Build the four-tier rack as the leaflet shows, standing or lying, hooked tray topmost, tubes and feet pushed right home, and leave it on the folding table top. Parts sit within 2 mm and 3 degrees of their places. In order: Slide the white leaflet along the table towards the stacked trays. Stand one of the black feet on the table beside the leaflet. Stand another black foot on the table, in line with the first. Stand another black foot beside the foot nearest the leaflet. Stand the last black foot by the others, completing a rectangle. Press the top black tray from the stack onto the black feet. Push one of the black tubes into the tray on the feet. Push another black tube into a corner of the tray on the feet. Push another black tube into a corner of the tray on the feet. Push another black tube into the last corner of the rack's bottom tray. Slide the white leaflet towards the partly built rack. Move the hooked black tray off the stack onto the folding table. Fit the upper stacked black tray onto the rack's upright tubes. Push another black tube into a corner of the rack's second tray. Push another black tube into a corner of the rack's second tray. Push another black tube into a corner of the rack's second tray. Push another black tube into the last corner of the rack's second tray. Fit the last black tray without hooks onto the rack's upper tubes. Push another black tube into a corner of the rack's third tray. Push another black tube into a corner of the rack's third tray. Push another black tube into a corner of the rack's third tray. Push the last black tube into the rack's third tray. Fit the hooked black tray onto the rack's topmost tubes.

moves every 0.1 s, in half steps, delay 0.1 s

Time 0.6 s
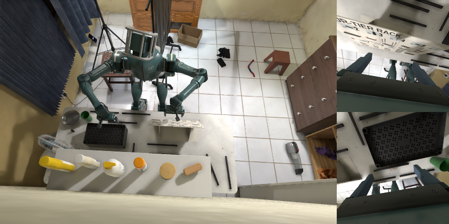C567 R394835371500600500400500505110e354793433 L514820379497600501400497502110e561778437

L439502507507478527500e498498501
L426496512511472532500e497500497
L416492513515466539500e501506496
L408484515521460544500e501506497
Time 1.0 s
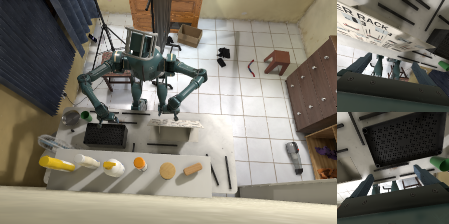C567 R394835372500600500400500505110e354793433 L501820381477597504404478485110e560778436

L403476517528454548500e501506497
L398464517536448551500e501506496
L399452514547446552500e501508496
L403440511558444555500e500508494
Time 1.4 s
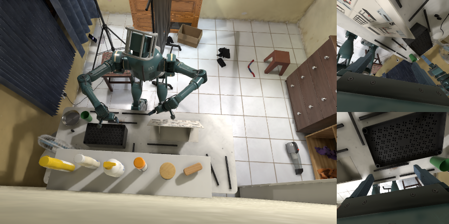C567 R394835371500600500400500505110e354793433 L479815384443582508428455447110e560779435

L407430505569440555500e503510495
L419422497579440554500e503510495
L432418484588442555500e503510495
L445420474596444555500
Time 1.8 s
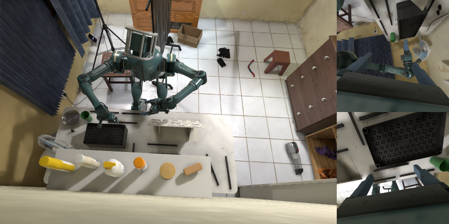C567 R394835371500600500400500505110e354793433 L459800386412547508477475406110e560780434

L458426461605446552500
L474436452612450552500
L486452444615454551500
L498470437617458550500
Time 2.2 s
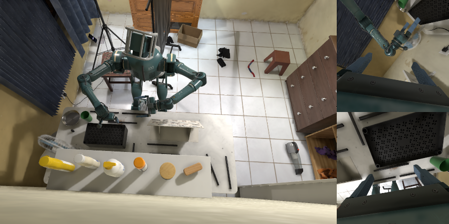C567 R394835371500600500400500505110e354792433 L449784378401510491513550415110e559783432

L507492437617460548500
L513512437614462547500
L517528444611464544500
L518542452606466541500
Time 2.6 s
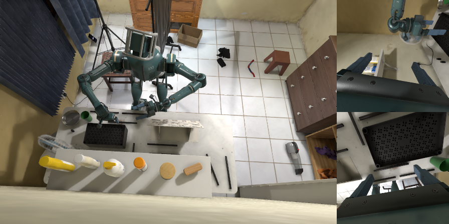C567 R394835371500600500400500505110e354792433 L450782364408496461500600491110e559785431

L517554463601468538500
L518564473596470536500
L518566484588470532500
L515566493581472528500
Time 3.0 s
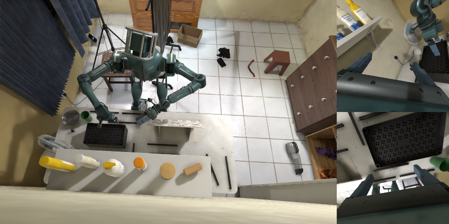C567 R394835371500600500400500505110e354792433 L454793355420510441466573559110e559785431

L513562502571474523500
L511556509561478518500
L508548512551482515500e498498501
L506540511541484510500
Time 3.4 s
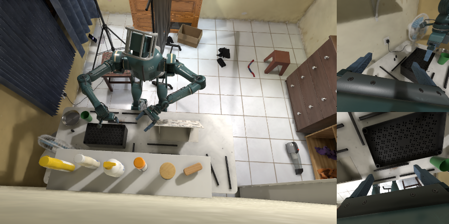C567 R394835371500600500400500505110e354792433 L457807355428531438443525578110e559788430

L505530509532488506500
L502520508520492504500
L501510504509496503500
hold
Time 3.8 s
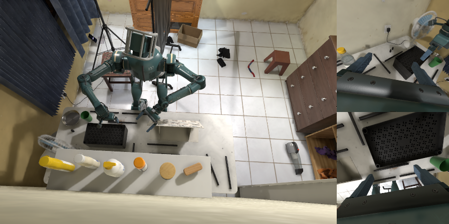C567 R394835371500600500400500505110e354793433 L458814357432542440434501575110e559788430

L500500500500500500500
hold
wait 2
R504500501499502498500
R513502502499506492500
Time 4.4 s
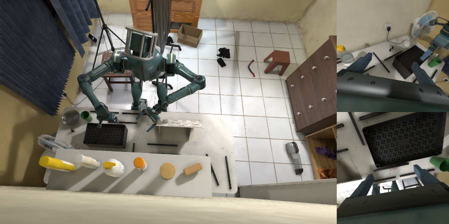C567 R394835371500600500400500506110e354793433 L458814357432542440434500575110e559788429

R522504503501512483500
R533504504503518476500e490502508
R542502507503524472500e487502511
R551496508505532465500e485504511
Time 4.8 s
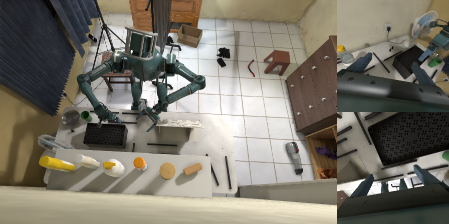C567 R400836372514599500402514517110e353793434 L458814357432542440434500575110e559788429

R560490510509538457500e483504512
R566480510515544451500e480508515
R571470511522550444500e478512516
R570458509531556439500e475514519
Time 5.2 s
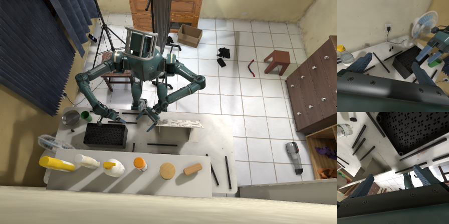C567 R414833374546589498422541547110e349794436 L458814357432542440434500575110e559788429

R565442506540560434500e471516522
R557428500549562431500e472514524
R546418491560564428500e474514523
R530410484570564424500e473516526
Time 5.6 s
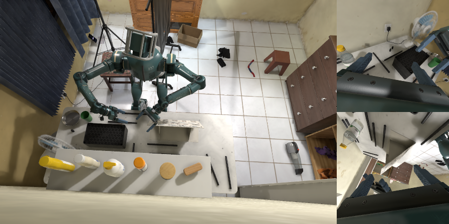C567 R428819375582557492477545587110e344797441 L458814357432542440434500575110e559788429

R510408473579562421500e471518528
R488410464587562419500e471514533
R469420456593558417500e473514532
R450434451596552414500e475516531
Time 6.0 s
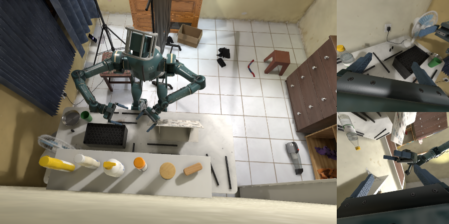C567 R428800368594513469533481593110e338800447 L458814357432542440434500575110e559788429

R434456446599548411500
R421478446601544410500
R415500452599540411500
R411522460596538414500
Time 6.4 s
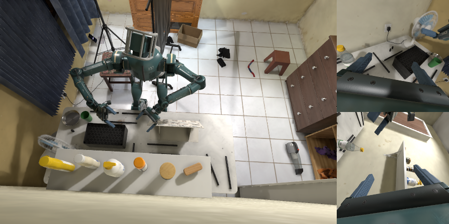C567 R413791357576489437516408536110e332804454 L458814357432542440434500575110e559788429

R414542467592536415500
R419556478587536419500
R427570490582534423500
R440572503574532430500
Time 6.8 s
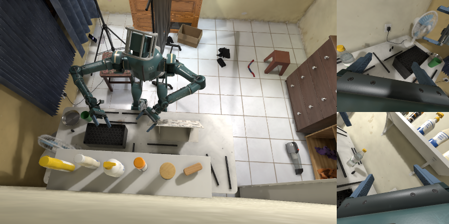C567 R395802351550500414455415474110e328806461 L458814357432542440434500575110e559788429

R449574512568530438500e491504524
R460572519562528444500
R470566525554526453500
R477560526546522460500
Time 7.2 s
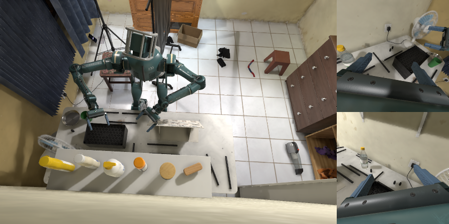C567 R384818354536524410417465457110e326809467 L458814357432542440434500575110e559788430

R483550525537518467500
R488538521530516475500
R493526517522510484500
R497516509512506492500
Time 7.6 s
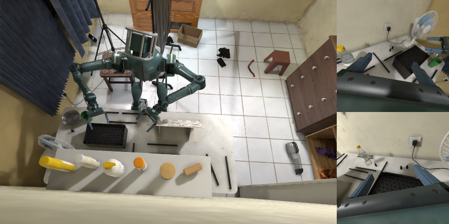C567 R381828360531540414407496464110e325810470 L458814357432542440434500575110e559788430

hold
hold
hold
R500498500500500500500 L501502502506504494460
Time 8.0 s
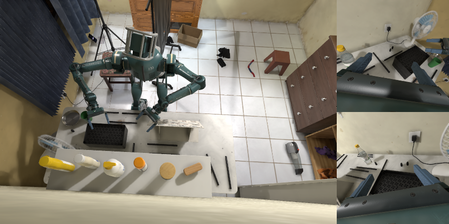C567 R381829360531542415406500466110e325810471 L458814357432542440434500575110e559788430

L501504504513508487460
R500500500 L501506504517512482460
L500508506520516479460
L500506506522516478460
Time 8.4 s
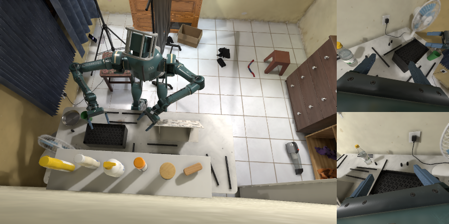C567 R381829360531542415406500466110e325810471 L458815358433555450439499579086e557787428

L501506508522516478462
L502506508522516478500
L502506506521516481500
L502504506519514481500e461486483
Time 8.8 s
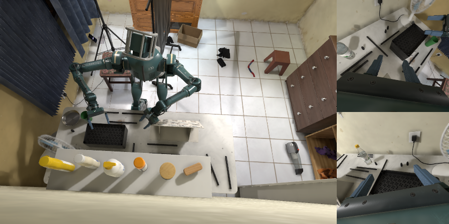C567 R381829360531542415406500466110e325810470 L459816359439572468449494586050e550787424

L504504505517512482500
L504502505514510485500
L501502504510506491500
L501502502505502496500
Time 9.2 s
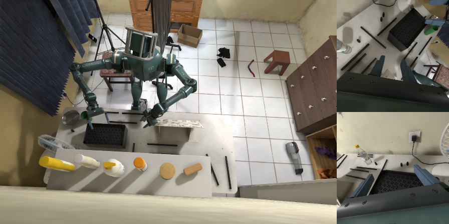C567 R381829360531542415406500466110e325810470 L459817360446582483456490589044e543785421

hold
hold
hold
B502502500
B508507500
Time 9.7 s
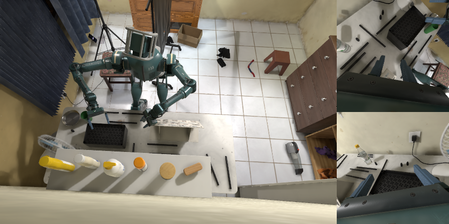C567 R381829360531542415406500466110e325810471 L459817361447583484456489589044e541785420

B516515500
B524523500
B529528500
B532531500
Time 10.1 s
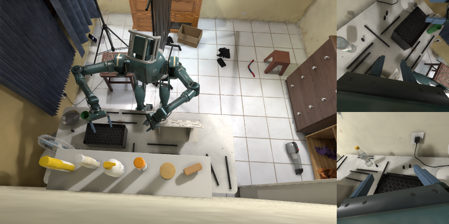C567 R388829352531542415406500466110e330810464 L466817352447583484456489589044e547785414

B533531500
R500500500 B531529500
B526525500
L498498501 B520519500
